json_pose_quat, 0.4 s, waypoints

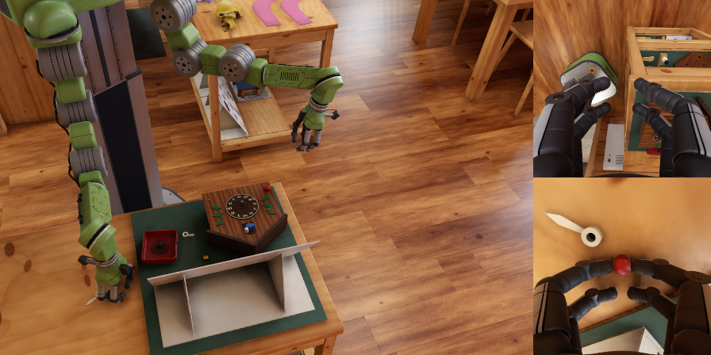R 486 -406 2, 4 2 -100, -49 87 0, 17, tips 18 -16 131, 18 17 131, -18 13 131, -18 -14 131. L 550 309 144, -14 -21 -97, 85 -52 -1, 27, tips 18 21 147, 18 -22 146, -18 -22 146, -18 22 146. Base. Camera 1287 -716 1277, -45 53 -72, 74 68 3
{"right": {"position": [0.486, -0.406, 0.002], "rotation": [0.023, -0.252, 0.968, 0.007], "gripper": 0.017, "thumb": [0.018, -0.016, 0.131], "index": [0.018, 0.017, 0.131], "middle": [-0.018, 0.013, 0.131], "ring": [-0.018, -0.014, 0.131]}, "left": {"position": [0.550, 0.309, 0.144], "rotation": [0.059, 0.865, 0.486, -0.111], "gripper": 0.027, "thumb": [0.018, 0.021, 0.147], "index": [0.018, -0.022, 0.146], "middle": [-0.018, -0.022, 0.146], "ring": [-0.018, 0.022, 0.146]}, "base": [0.000, 0.000, 0.000]}

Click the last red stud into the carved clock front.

{"right": {"gripper": 0.021, "thumb": [0.018, -0.019, 0.131], "index": [0.018, 0.018, 0.131], "middle": [-0.018, 0.006, 0.131], "ring": [-0.018, -0.006, 0.131]}, "left": {"thumb": [0.018, 0.021, 0.146], "index": [0.018, -0.021, 0.146], "ring": [-0.018, 0.021, 0.146]}}
